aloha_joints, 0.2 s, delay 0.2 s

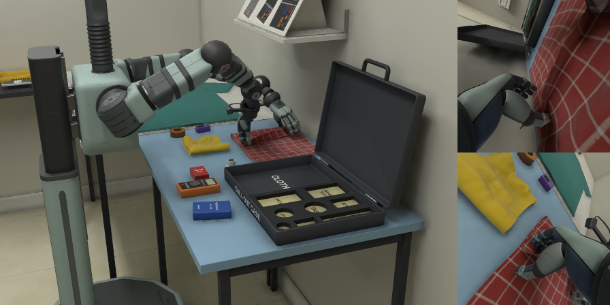R joints 120 4 46 84 23 -31 -84, 507 23 826, 4 -24 -97, 3 97 -24, 54, tips 13 6 105, 18 73 105, 4 73 105, -11 73 102. L joints 100 7 10 40 -45 -31 -61, 682 67 824, 33 -16 -93, -11 97 -21, 54, tips 12 -6 105, 18 -72 106, 3 -73 106, -11 -74 102. Torso joints 613. Base. Camera -77 -1637 1484, 28 89 -37, 95 -31 -2
[1.754, 0.118, 0.183, 0.700, -0.780, -0.546, -1.056, 0.67, 0.012, -0.006, 0.105, 0.018, -0.072, 0.106, 0.003, -0.073, 0.106, -0.011, -0.074, 0.102, 2.094, 0.064, 0.806, 1.470, 0.405, -0.540, -1.461, 0.67, 0.013, 0.006, 0.105, 0.018, 0.073, 0.105, 0.004, 0.073, 0.105, -0.011, 0.073, 0.102, 0.613, 0.000, 0.000, 0.000]

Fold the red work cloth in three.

[1.752, 0.084, 0.190, 0.691, -0.757, -0.536, -1.043, 0.67, 0.012, -0.006, 0.105, 0.018, -0.073, 0.106, 0.003, -0.072, 0.106, -0.011, -0.074, 0.102, 2.092, 0.096, 0.797, 1.486, 0.388, -0.534, -1.479, 0.67, 0.013, 0.006, 0.105, 0.018, 0.073, 0.105, 0.004, 0.072, 0.105, -0.011, 0.073, 0.102, 0.613, 0.000, 0.000, 0.000]
